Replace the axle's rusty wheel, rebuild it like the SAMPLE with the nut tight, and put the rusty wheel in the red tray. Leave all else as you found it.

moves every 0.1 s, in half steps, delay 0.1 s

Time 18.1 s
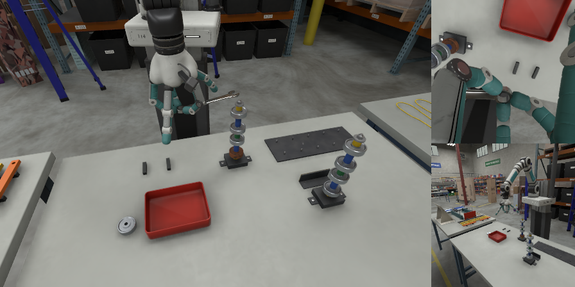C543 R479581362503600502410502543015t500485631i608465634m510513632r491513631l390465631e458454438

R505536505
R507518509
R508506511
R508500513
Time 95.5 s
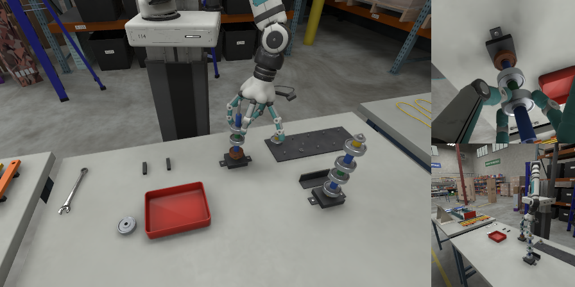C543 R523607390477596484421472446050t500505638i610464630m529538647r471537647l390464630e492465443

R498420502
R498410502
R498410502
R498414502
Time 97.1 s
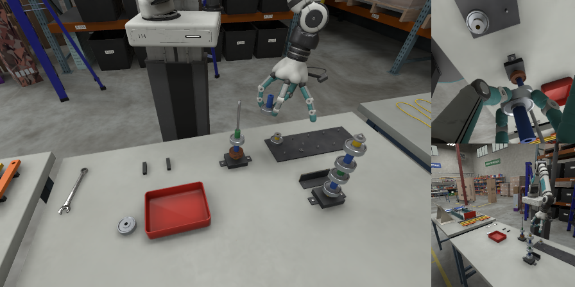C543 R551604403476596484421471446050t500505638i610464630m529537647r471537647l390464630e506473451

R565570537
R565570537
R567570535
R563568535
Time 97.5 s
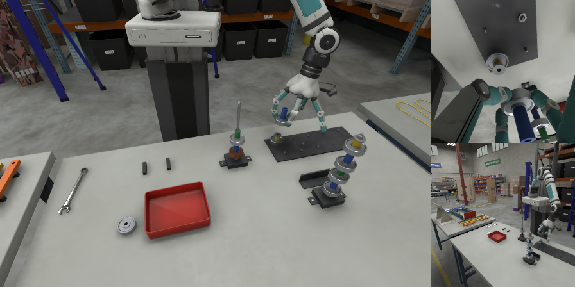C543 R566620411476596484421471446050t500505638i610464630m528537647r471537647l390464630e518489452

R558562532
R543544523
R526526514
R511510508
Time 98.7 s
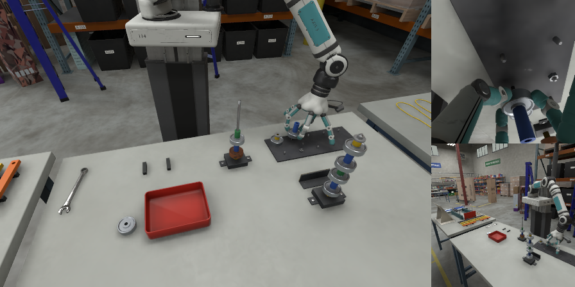C543 R579639417477596484421472446050t500505638i610464630m528537647r471536647l390464630e526507454

R498516502
R498508502
hold
hold
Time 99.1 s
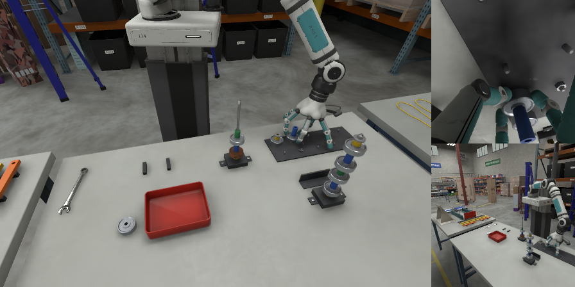C543 R579642417477596484420472447050t500505638i610464630m528537647r471536647l390464630e527509454

Rt500499501m505507501r495506501
Rr495507501
Rm505507501r495507501
Rm504506500r496507500
Rm503505499r498505499
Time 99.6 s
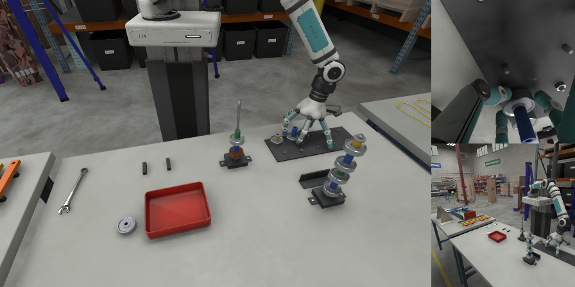C543 R579642417477596484420472447059t500504639i610464630m533544648r466543648l390464630e527509454

Rr499505499
Rm502504499r499504499
Rr499503499
hold
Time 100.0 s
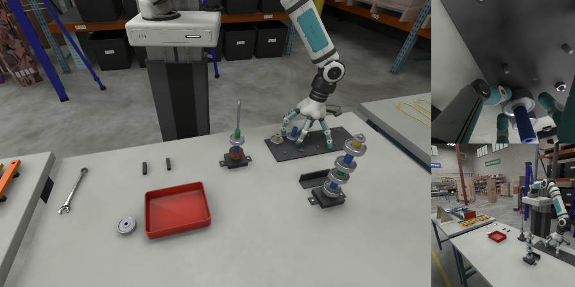C543 R579642417477596484420472447068t500504639i610464630m536549647r464549647l390464630e527509454

Rm500501499
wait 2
R502484502
R503468505
R503444505
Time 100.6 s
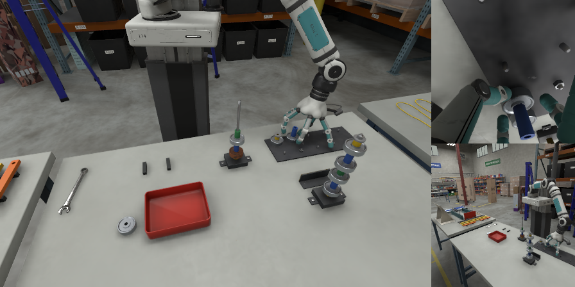C543 R580639418477596484420472447068t500504639i610464630m536550646r464549647l390464630e526507454

R498430502
R481436495
R460452485
R438462472
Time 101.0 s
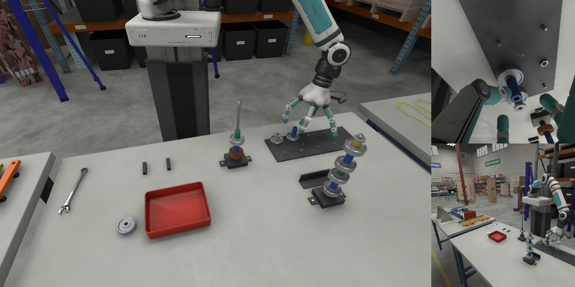C543 R576626416477596484420473447068t500504639i610464630m536550646r464549647l390464630e522495454

R419464463500500502500
R409466459
R407466459
R407466461
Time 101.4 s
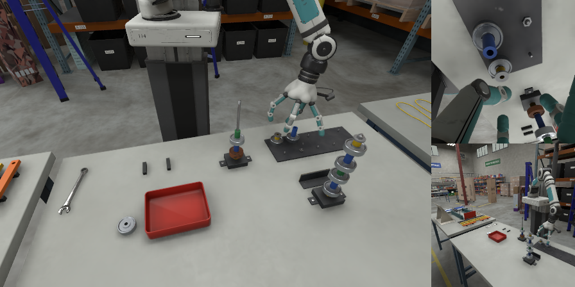C543 R557619407477596484420472447068t500504639i610464630m536550646r464549647l390464630e513482450

R409466461
R409466459
R409470459
R416486458
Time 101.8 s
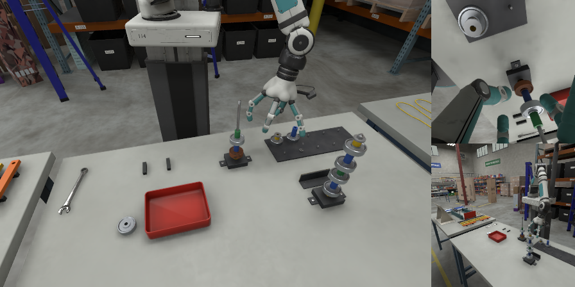C543 R538612398477596484420472446068t500504639i610464630m536550646r464549647l390464630e501471445

R426504460
R441524466
R459534475
R478534488
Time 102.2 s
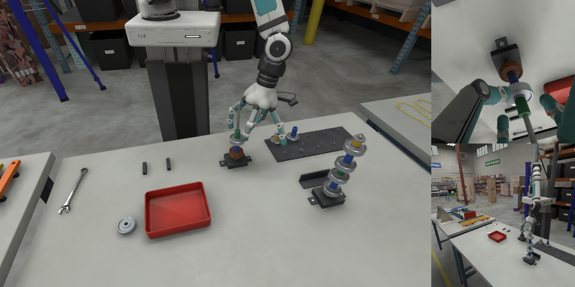C543 R525617390477596485420472446068t500504639i610464630m536550646r464549647l390464630e497472439

R490524496
R496512501
hold
hold
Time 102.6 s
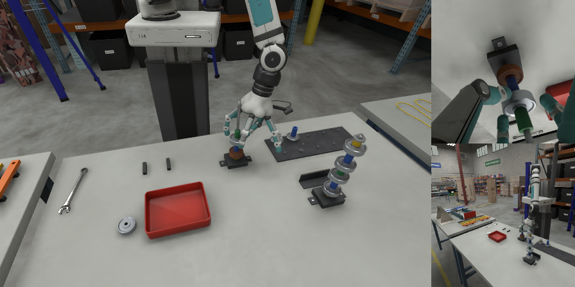C543 R524620390477596484420472447068t500504639i610464630m536550646r464549647l390464630e498474437

Rt500501499m495494500r505493500
Rm495493500
hold
Rm496494500r504494500
Rm496495500r504495500
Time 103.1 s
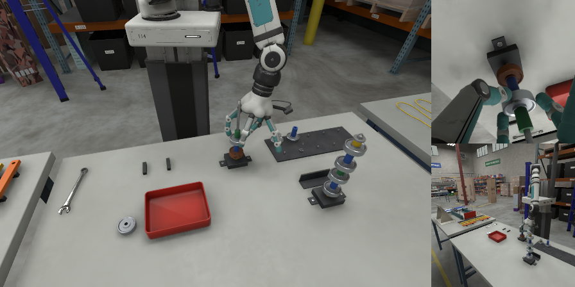C543 R524620390477596484420472447059t500505638i610464630m532544646r468543647l390464630e498474437

Rm496495500r504495500
Rm496495500r505495500
Rm496495500r505495500
Rm495495500r506495499
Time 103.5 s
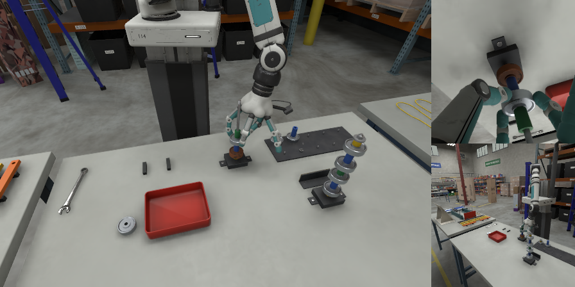C543 R524620390477596484420472447052t500505638i610464630m530539647r471539647l390464630e498474437

Rm494495499r508495498
Rm492495499r509496499
Rm491496498r510497498
R500496502
R498484502
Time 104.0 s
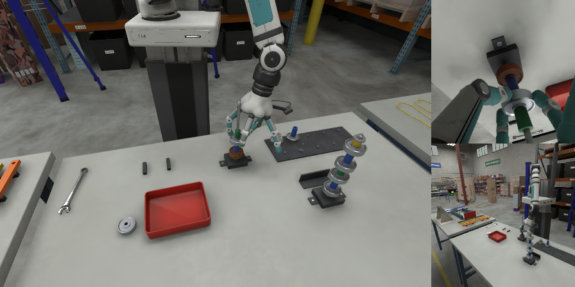C543 R523620390476596484420472447051t500505638i610464630m530538647r472537647l390464630e498474438

R496466499
R498438502
R498418502
R498408502
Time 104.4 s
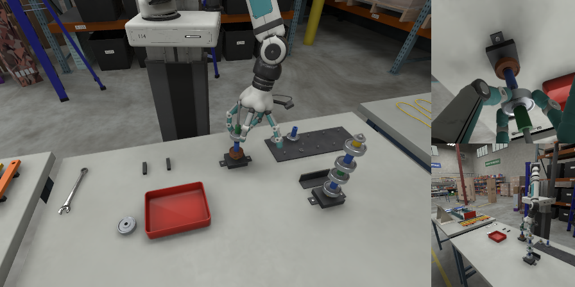C543 R523611389477596484420472446050t500505638i610464630m530537647r472537647l390464630e493467442

R498406502
R498408502
R498408502
R498410502r508498499
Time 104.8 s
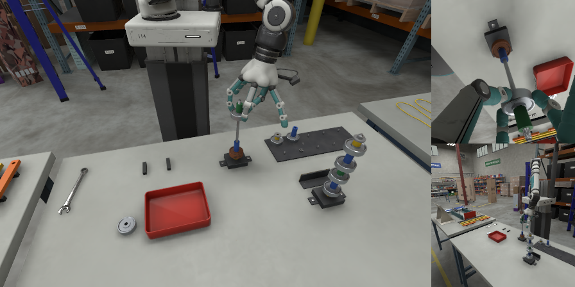C543 R523591389477596484420472446050t500505638i610464630m530537647r472537647l390464630e485456449

R500418502
R509444506
R520476511
R541512521
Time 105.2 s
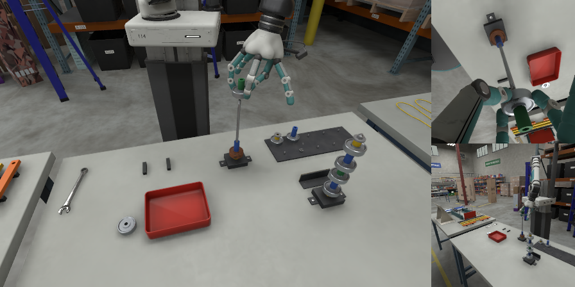C543 R525577390477596484420472447050t500505638i610464630m530537646r472537647l390464630e481452454

R560538528
R573552534
R577558539
R579560539
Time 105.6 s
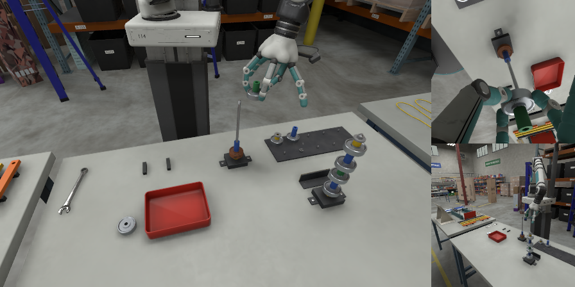C543 R539586396476596484420471447050t500505638i610464630m530537646r472537647l390464630e493460452

R579558539
R579558539
R579558537
R579558537500498500500
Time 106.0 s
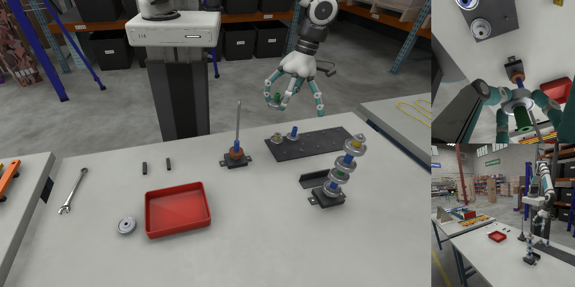C543 R557599404476596484420471447050t500505638i610464630m529537646r472537647l390464630e507473452

R579556537
R581556539
R579558539
R579558537
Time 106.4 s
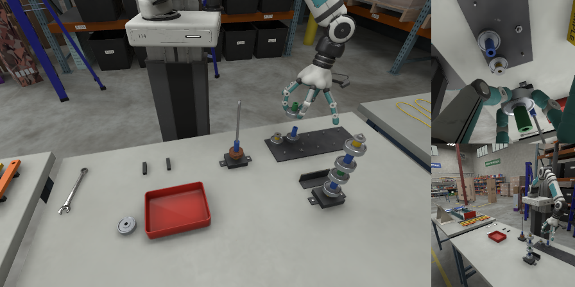C543 R575612412475596484421471446050t500505638i610464630m529537646r472537647l390464630e520489455

R577558537
R571562534
R558564528
R534552518
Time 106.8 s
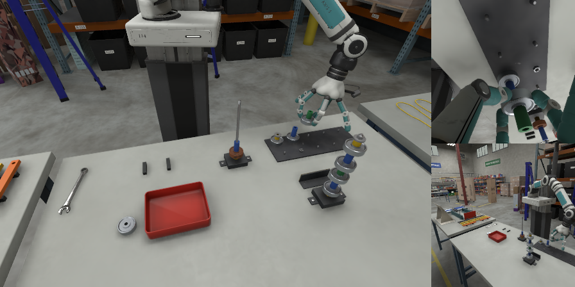C543 R591626420475596484421471446050t500505638i610464630m529537646r472537647l390464630e528510458

R513536508
R502516500
hold
hold
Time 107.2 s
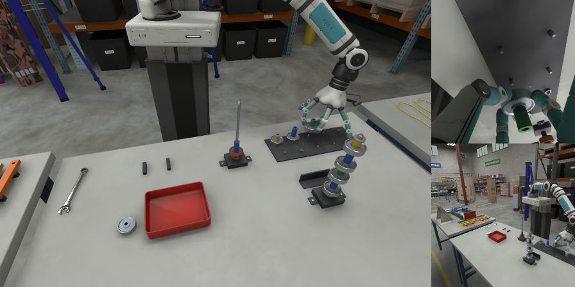C543 R595633421476596484421471446050t500505638i610464630m529537646r472537647l390464630e529515458

hold
R498512502498500500500
R498526502
R497532504498500500500
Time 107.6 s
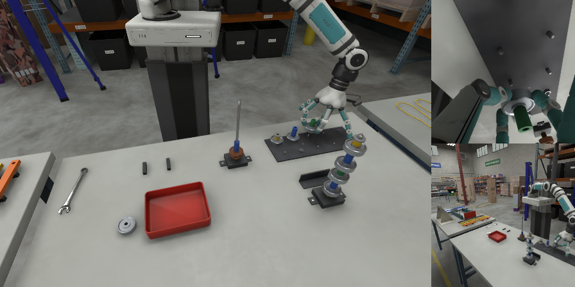C543 R595635421476596484421471446050t500505638i610464630m529537646r472537647l390464630e530518458

R498528502
R498522502
R498516502
R498508502
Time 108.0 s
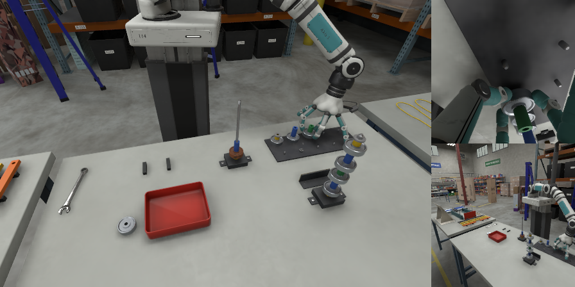C543 R595641421476596483421471446050t500505638i610464630m529537646r472537647l390464630e530523458

hold
hold
hold
Rt500499501m505507501r495507501
hold
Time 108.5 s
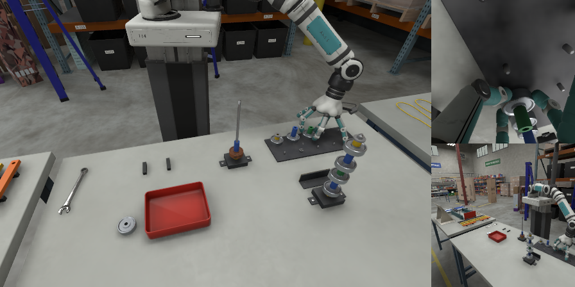C543 R595642421476596483421471446051t500505638i610464630m530537647r471538647l390464630e530523458

R498498502m505507501r495507501
Rm505507500r495506500
Rm503506499r497505499
Rm502505499r498505499
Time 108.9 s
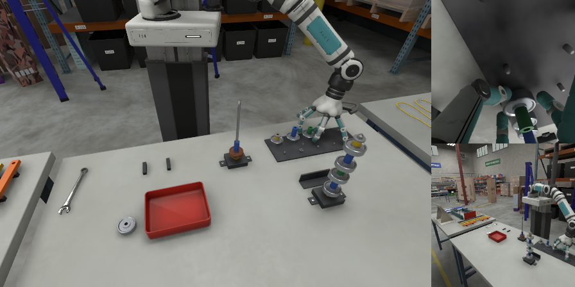C543 R595642422476596483421471446064t500504639i610464630m536546647r465546648l390464630e530523459

Rr499504499
Rm500502500
hold
hold
R500484502
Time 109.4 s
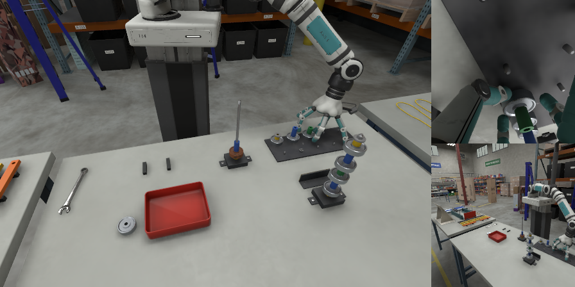C543 R595642422476596483421471446068t500504639i610464630m536549647r464549647l390464630e530523459

R501468504
R503446505
R499434504500500502500
R487440496497500504500
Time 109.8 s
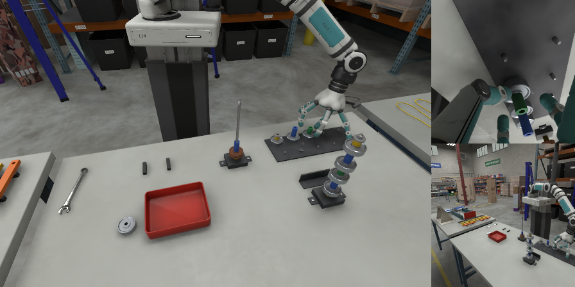C543 R596632422476596483421470446068t500504639i610464630m536549647r464549647l390464630e530515459

R467458489497500504500
R441472476497500506500
R420480467497500508500
R409484463495500507500t500499500
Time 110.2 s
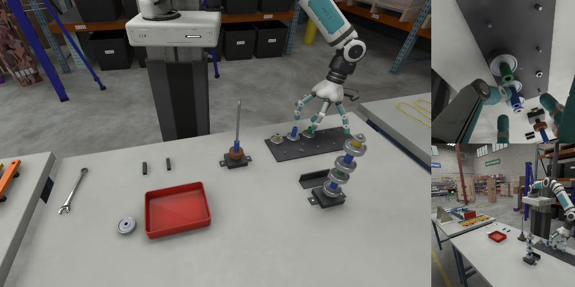C543 R584626417472594481422466447068t500504639i610464630m536549647r464549647l390464630e526503457

R407484463495500507500
R407484463495500507500
R407484463497502508500
R407484463497500508500
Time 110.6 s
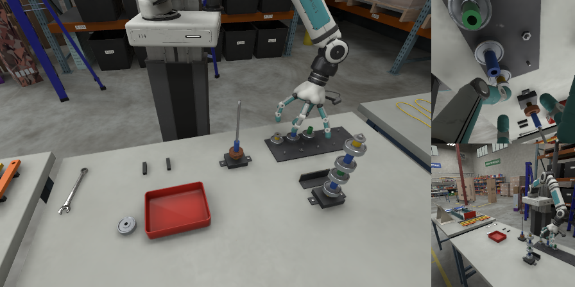C543 R564622409468592477424461448068t500503639i610464630m536549647r464549647l390464630e520491452

R407484463495500507500
R407484463495500507500
R407484463495500507500
R407486461495500507500
